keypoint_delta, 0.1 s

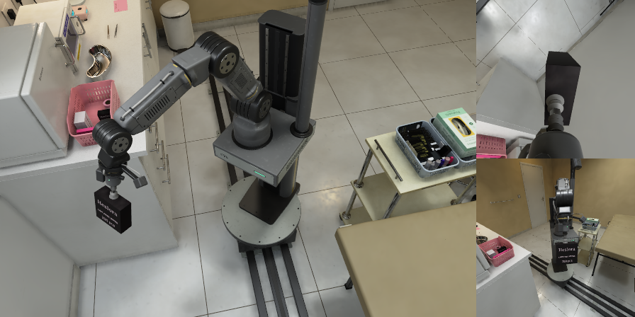R -387 837 515, -24 93 -27, -24 -32 -92, 0. Base. Camera 1999, -4 80 60, 100 5 0

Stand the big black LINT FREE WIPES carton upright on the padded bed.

R514504500501499497501499497 B500500500
